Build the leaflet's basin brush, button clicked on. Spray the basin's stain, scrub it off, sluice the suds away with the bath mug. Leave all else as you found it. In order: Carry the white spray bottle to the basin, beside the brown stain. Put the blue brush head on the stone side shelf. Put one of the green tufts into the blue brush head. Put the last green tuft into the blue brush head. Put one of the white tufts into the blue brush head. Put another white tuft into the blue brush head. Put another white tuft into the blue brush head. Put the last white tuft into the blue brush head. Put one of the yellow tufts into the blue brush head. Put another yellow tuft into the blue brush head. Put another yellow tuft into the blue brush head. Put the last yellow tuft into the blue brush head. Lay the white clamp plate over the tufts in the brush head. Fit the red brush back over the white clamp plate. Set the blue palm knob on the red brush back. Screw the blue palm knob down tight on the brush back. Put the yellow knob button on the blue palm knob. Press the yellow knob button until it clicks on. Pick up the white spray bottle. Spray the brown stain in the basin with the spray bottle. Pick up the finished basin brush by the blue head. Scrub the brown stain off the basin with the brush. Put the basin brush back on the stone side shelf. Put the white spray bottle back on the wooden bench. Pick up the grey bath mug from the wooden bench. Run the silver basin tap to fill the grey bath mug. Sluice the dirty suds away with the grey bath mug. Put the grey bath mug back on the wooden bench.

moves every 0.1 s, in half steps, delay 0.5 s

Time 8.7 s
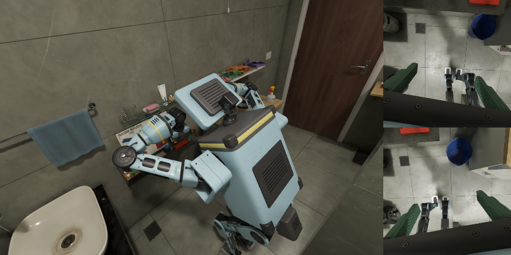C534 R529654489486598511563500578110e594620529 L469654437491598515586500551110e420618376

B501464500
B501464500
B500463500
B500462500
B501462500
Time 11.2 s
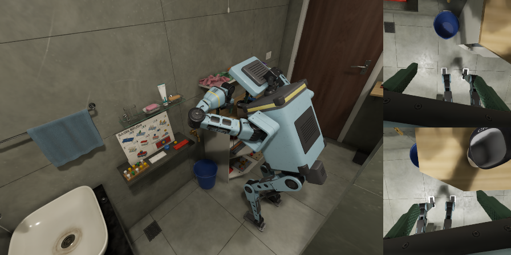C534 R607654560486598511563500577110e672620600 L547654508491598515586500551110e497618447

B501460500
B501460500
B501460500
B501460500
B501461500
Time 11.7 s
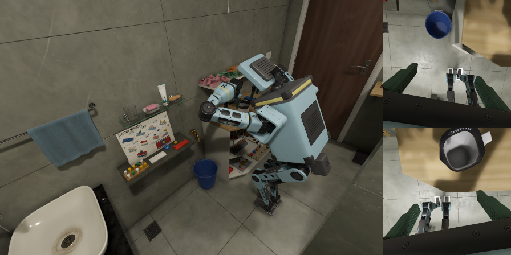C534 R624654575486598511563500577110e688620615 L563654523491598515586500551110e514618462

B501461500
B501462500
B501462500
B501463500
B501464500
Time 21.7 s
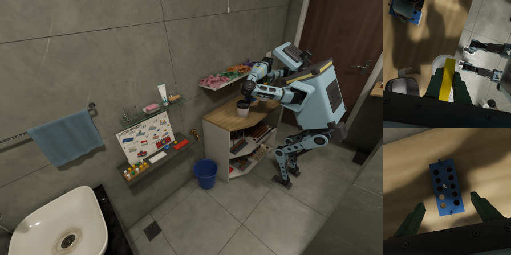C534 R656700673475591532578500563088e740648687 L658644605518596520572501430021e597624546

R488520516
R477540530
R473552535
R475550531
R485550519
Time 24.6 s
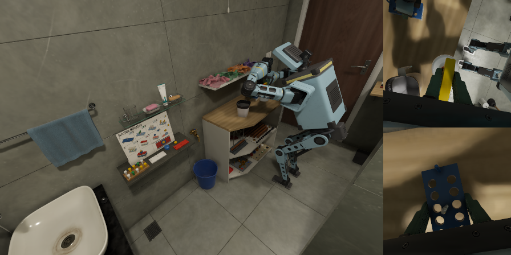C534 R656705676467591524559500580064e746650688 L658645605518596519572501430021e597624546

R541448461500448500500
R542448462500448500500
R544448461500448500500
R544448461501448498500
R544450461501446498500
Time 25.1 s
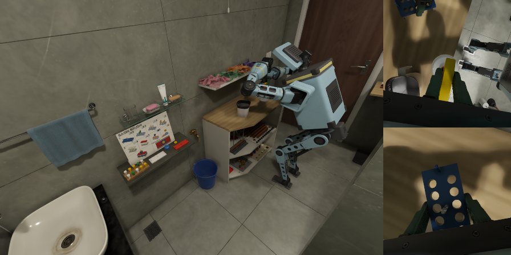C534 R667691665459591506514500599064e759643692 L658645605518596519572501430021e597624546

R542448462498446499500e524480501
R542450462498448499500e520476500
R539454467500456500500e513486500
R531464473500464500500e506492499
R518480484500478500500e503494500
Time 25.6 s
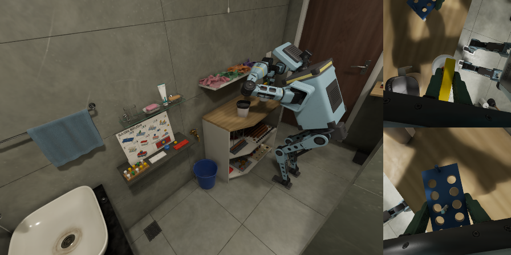C534 R678677655462591487466499594064e768639693 L658645605518596519572501430021e597624546

hold
hold
hold
hold
hold
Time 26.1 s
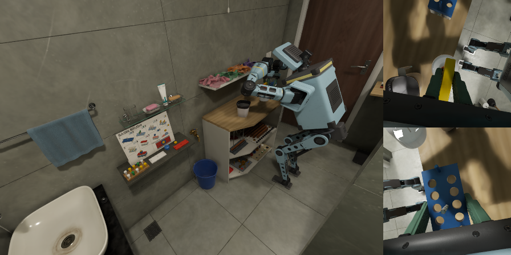C534 R687667647469591473434500575064e771635693 L658644605518596519572501430021e597624546

B499505500
B498513500
B498521499
B497526499
B497526499
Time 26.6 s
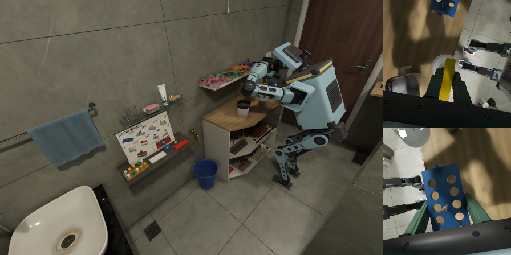C534 R687667647469591473434500575064e771635693 L658645605518596519572501430021e597624546

B497522499
B498515499
hold
hold
B500500500
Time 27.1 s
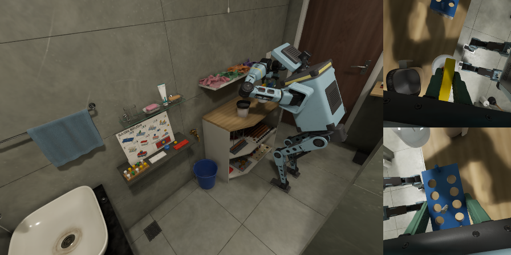C534 R680667639469591473434500575064e764635685 L650645597518596519571501430021e590624538

B500502500
B500504500
B499505500
B499506500
B499507500
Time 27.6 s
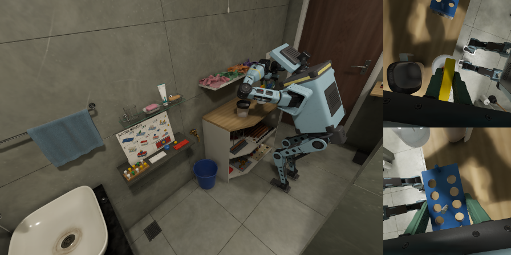C534 R678667636469591473435500576064e762635682 L648645594518596519571501430021e587624535

B499507500
B499508500
B499509500
B499510499
B499510499
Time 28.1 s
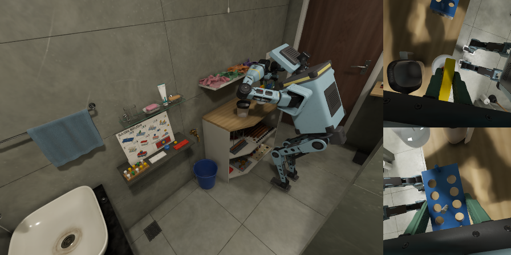C534 R676667634469591473435500576064e760635680 L646644592518596519571501430021e585624533

B499510500
B499510500
B498510500
B498510500
B499511500
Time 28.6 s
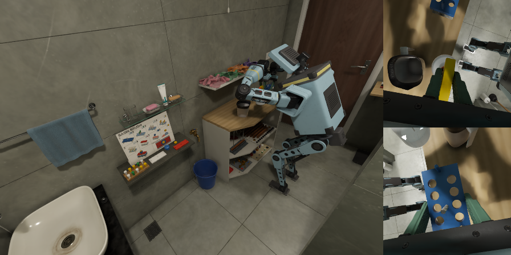C534 R672667630469591474435500576064e757635676 L643645589518596519571501430021e582624530

B499511499
B499511499
B499510500
B499509500
B498509500
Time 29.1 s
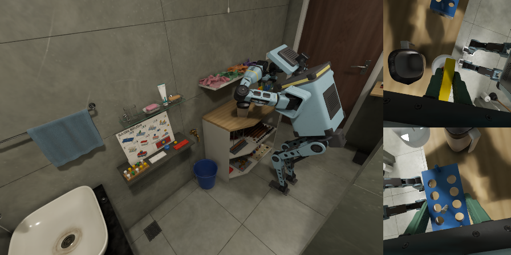C534 R669667626469591474435500576064e753635672 L639644584518596519571501430021e578624526

B499509499
B499508499
B499507500
B499506500
B499505500
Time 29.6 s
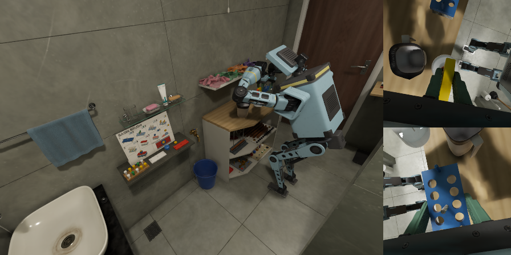C534 R665667622469591474435500576064e750635668 L635645581518596519571501430021e574624522

B500504500
B500503500
B500503500
hold
hold
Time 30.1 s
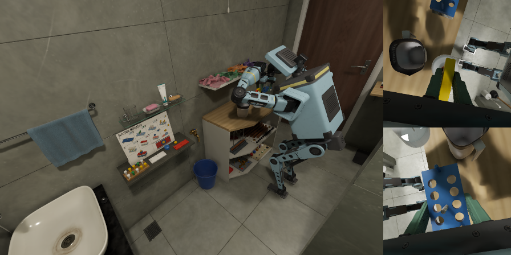C534 R663667620469591474435500576064e747635665 L633645578518596519571501430021e572624520

hold
hold
B500501500
hold
B499502500
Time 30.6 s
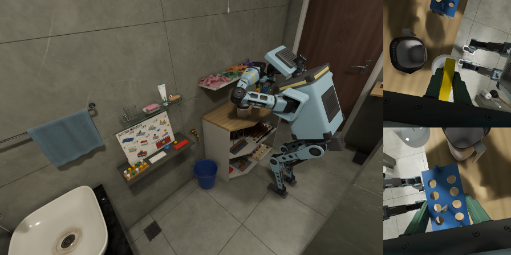C534 R662667619469591474435500576064e746635664 L632645577518596519571501430021e571624519

B499503500
hold
B500503500
B500503500
B500504499
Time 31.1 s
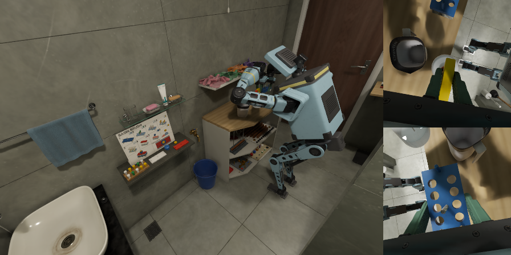C534 R662667619469591474435500576064e746635664 L632645577518596519571501430021e571624518

B499504499
B499504500
B499504500
B500504500
B500504500
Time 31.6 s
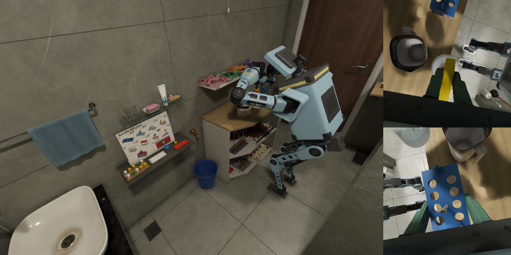C534 R661667617469591474435500576064e745635663 L631645576518596519571501430021e570624517

B500505500
B499505500
B499505500
B499505500
B499505500
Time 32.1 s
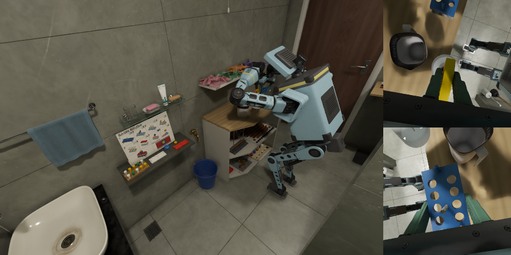C534 R659667616469591474435500576064e744635661 L629645574518596519571501430021e568624516

B499505500
B500506500
B500506499
B499506499
B499505500
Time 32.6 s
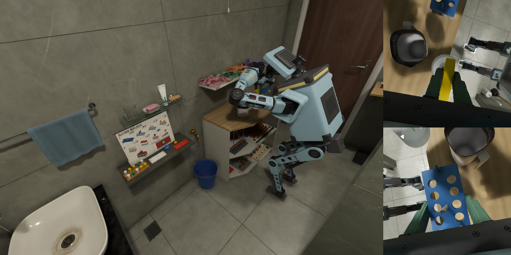C534 R657667614469591474435500576064e742635659 L627645572518596519571501429021e566624514

B499505500
B499505500
B500505500
B500505500
B499505500
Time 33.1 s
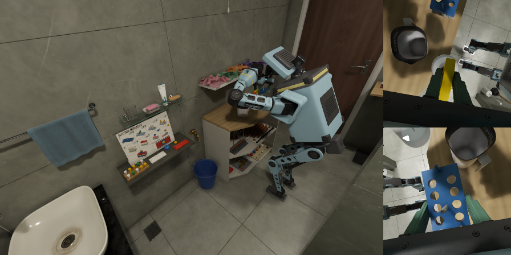C534 R655667611469591474435500576064e740635657 L625645570518596519571501429021e564624512

B499505500
B500505500
B500504500
B499504500
B499504499
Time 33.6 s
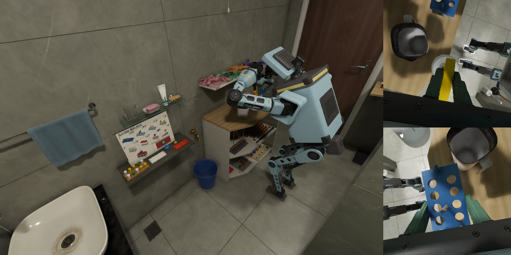C534 R654667610469591474435500576064e738635655 L623645568518596519571501429021e562624510

B500504499
B500503500
B500503500
B499503500
hold
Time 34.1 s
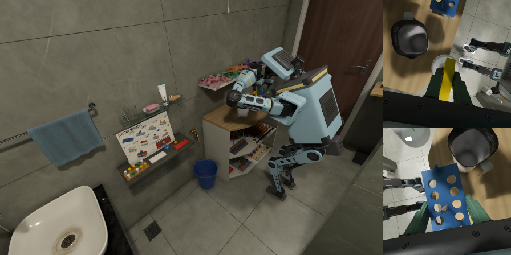C534 R652667608469591474435500576064e737635653 L622645566518596519571501429021e561624508

B500502500
hold
hold
B500501500
hold
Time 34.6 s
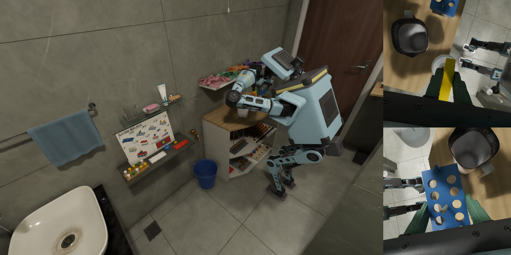C534 R651667606469591474435500576064e736635652 L621645565518596519571501429021e560624507

B499501500
B499504500
B499510500
B498517500
B497523499
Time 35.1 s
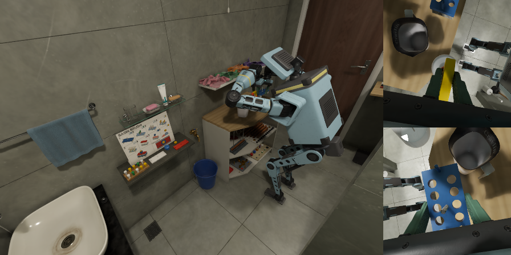C534 R651667606469591474435500576064e735635651 L621644565518596519571501429021e559624507

B496528499
B496532499
B496534499
B496535499
B496535499
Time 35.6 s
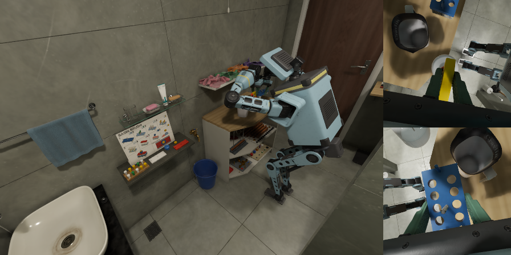C534 R646667602469591474435500576064e731635646 L616645560518596519571501429021e555624502

B496534499
B496533498
B496529499
B497525499
B497520499
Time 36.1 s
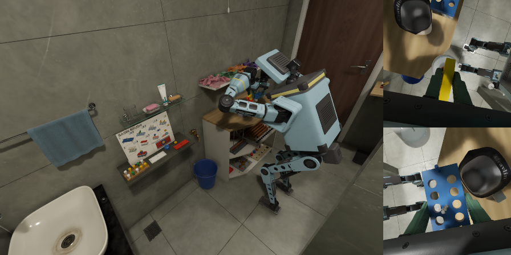C534 R634667588469591474436500576064e719635633 L604645547518596519570501429021e542624489

B498515499
B499509500
hold
B500501500
B500502500
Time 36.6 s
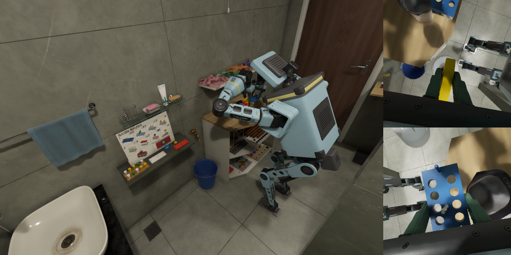C534 R624667577469591474436500577064e709635622 L593645536519596519570501429021e532624478

B501504500
B501507500
B501509500
B501510500
B502511500
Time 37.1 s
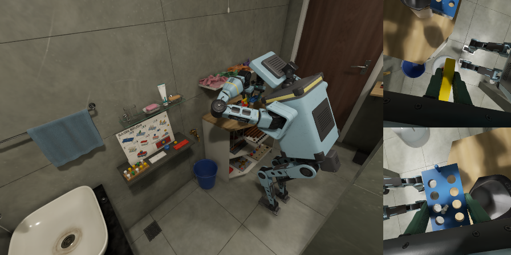C534 R623667576468591474436500577064e708635620 L592645534518596519570501429021e530624477

B502512500
B502514500
B502516500
B503518500
B503519501
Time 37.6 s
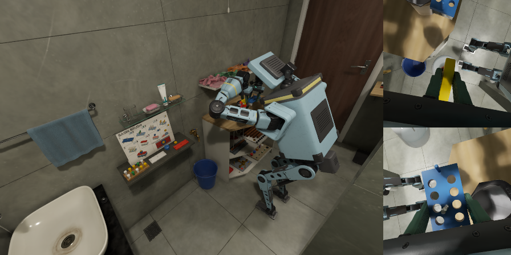C534 R618667573469591474436500577064e703635617 L588644532518596519570501429021e526624474

B503520501
B503521500
B503523500
B503525500
B504526500
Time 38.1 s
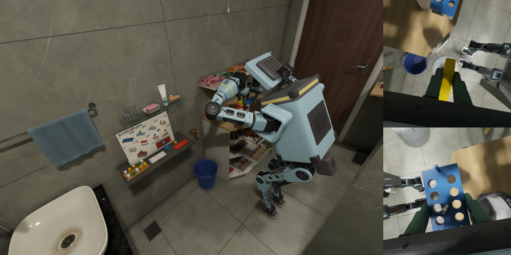C534 R611667568469591474436500577064e696635613 L580645527518596519570501429021e518624470

B504527500
B504528501
B504530501
B505531500
B505532500
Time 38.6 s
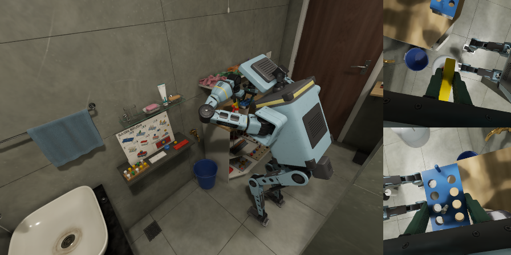C534 R600667562469591474436500577064e685635606 L569644520518596519570501429021e507624463

B505533500
B505534500
B505535500
B505536501
B505537501
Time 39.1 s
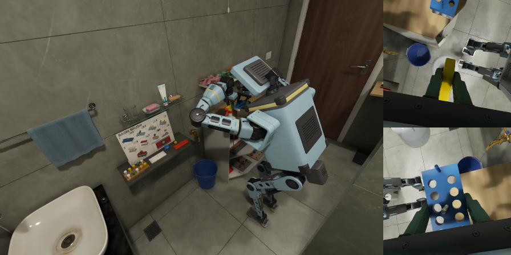C534 R585667553469591474436500577064e670635598 L555645512518596519570501429021e493624454

B505537500
B506537500
B506538501
B506539501
B506540500
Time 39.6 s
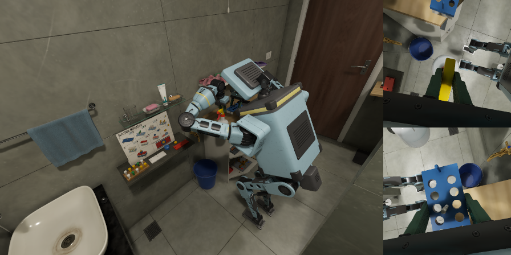C534 R569667543469591474436500576064e654635587 L538645501518596519570501429021e477624444

B506541500
B506541500
B506541501
B506541501
B506541500
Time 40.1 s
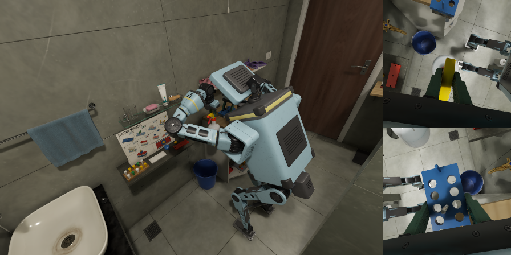C534 R551667532469591474435500576064e636635577 L520645490518596519570501429021e459624433

B506541500
B506541500
B506542501
B506542501
B506541500
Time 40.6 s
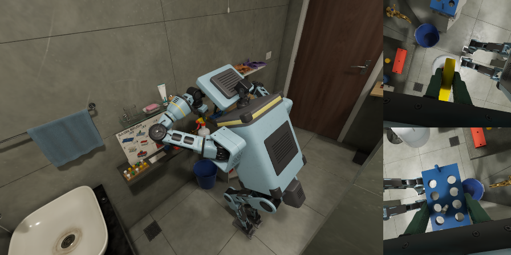C534 R531667520469591474435500576064e616635565 L501644478518596519571501429021e440624420

B506540500
B506540500
B505540501
B505540501
B506540500
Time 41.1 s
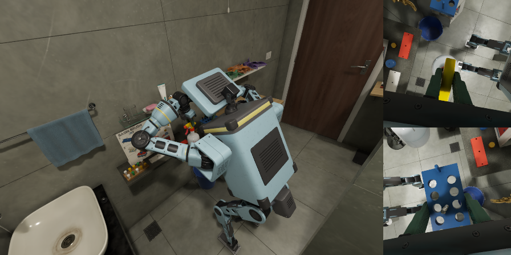C534 R512667508469591474435500576064e597635553 L482645466518596519571501429021e420624408

B506539500
B506538500
B505538501
B505537501
B505536500
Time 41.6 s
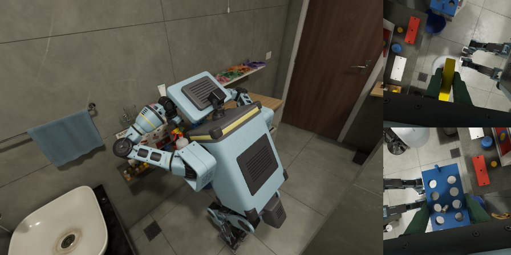C534 R493667496469591474435500576064e578635542 L463644455518596519571501429021e402624397

B505534500
B505533500
B505533501
B505532500
B505531500
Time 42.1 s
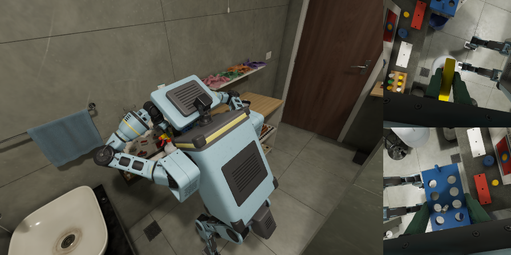C534 R476667485469591474435500576064e560635531 L446644444518596519571501429021e385624385

B504530500
B504528501
B504527501
B504526500
B503525500
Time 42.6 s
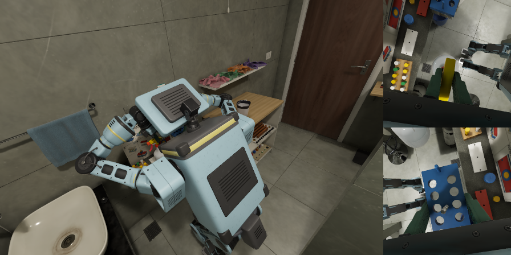C534 R460667476469591474435500576064e545635521 L430645434518596519571501429021e369624376

B503523500
B503522500
B503520500
B503519500
B503517500
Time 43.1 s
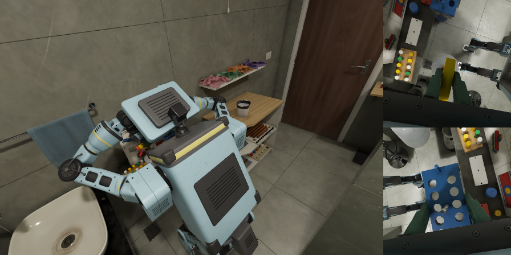C534 R448667468469591474435500576064e533635514 L418645426518596519571501430021e357624368

B502516500
B502514501
B502513501
B502511500
B501509500
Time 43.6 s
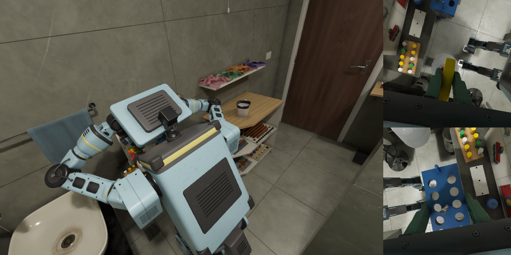C534 R439667462469591474435500576064e523635508 L409645421518596519571501430021e348624362

B501507500
B501506500
B501505500
hold
hold
